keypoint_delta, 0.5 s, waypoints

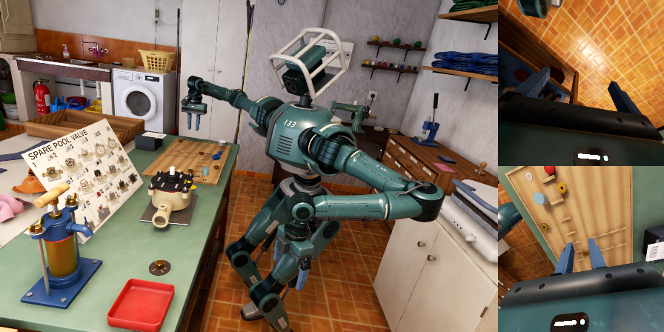R -220 418 1411, 0 100 0, -99 0 16, 27. L 183 584 674, 0 100 0, 43 0 -90, 110. Base. Camera 1437, 5 38 92, 99 -12 0

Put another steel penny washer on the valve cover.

R566531632501500502501500499 L500500500 B500500500
